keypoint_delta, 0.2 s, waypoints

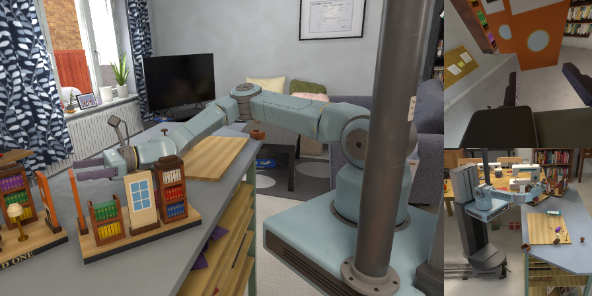R -326 235 623, -86 -8 -50, 51 0 -86, 67. Camera 393, -1 32 95, 100 4 0

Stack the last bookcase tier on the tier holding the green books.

R516478515498502505502501497
